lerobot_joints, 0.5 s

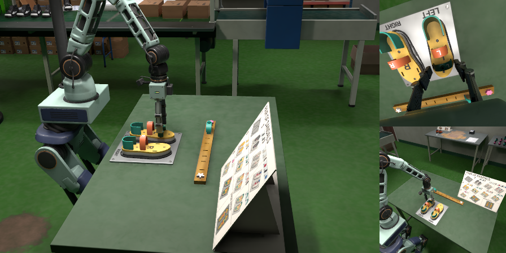R joints 0 19 -20 124 10 39 -28, 397 -119 899, -1 0 -100, 0 100 0, 69. Torso joints 328. Base. Camera 719 -1611 1616, -12 89 -43, 99 13 -3
{"j1.pos": 0.0, "j2.pos": 19.2, "j3.pos": -20.2, "j4.pos": 123.8, "j5.pos": 10.4, "j6.pos": 38.9, "j7.pos": -27.5, "grip.pos": 50, "t1.pos": 327.8, "forward.pos": 0.0, "left.pos": 0.0, "turn_left.pos": 0.0}

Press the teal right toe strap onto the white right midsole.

{"j1.pos": -3.4, "j2.pos": 20.7, "j3.pos": -19.3, "j4.pos": 114.6, "j5.pos": 9.3, "j6.pos": 46.4, "j7.pos": -21.4, "grip.pos": 56, "t1.pos": 327.7, "forward.pos": 0.0, "left.pos": 0.0, "turn_left.pos": 0.0}
